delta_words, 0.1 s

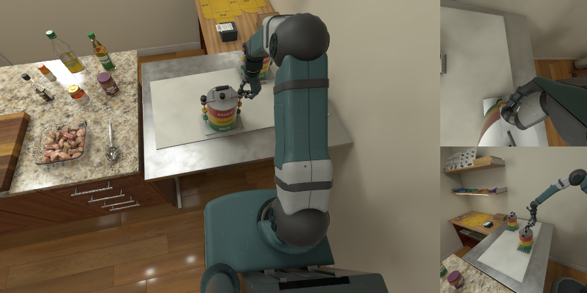R 103 696 654, -48 80 36, 64 60 -48, 10, tips 16 37 123, 24 61 125, 7 63 125. Base. Head -4 62. Camera 934, 0 88 47, 100 0 0

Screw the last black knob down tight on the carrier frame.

R left 5 near 1 cw 25 close 3t500501499i500500501m500497500 B500500500
